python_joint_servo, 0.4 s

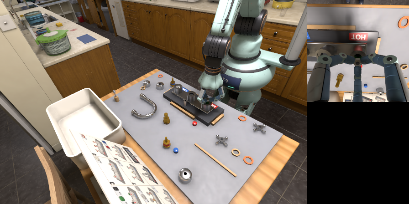R joints -12 21 122 -6 30 -44, 402 82 957, 3 -3 -100, 48 88 -1, 15, tips 0 -16 132, 14 7 132, -13 7 132. Torso joints 314. Base. Camera 896 406 1472, -41 -63 -66, -77 62 -12
arm.servo_j([-0.218, 0.375, 2.130, -0.100, 0.531, -0.770])
arm.gripper.move(0.015)
arm.move_thumb(0.000, -0.016, 0.132)
arm.move_index(0.014, 0.007, 0.132)
arm.move_middle(-0.013, 0.007, 0.132)
torso.move(0.314)
base.move(0.000, 0.000, 0.000)

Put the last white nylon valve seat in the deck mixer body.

arm.servo_j([-0.221, 0.382, 2.142, -0.092, 0.514, -0.763])
arm.gripper.move(0.000)
arm.move_thumb(0.000, -0.015, 0.131)
arm.move_index(0.011, 0.006, 0.130)
arm.move_middle(-0.010, 0.006, 0.131)
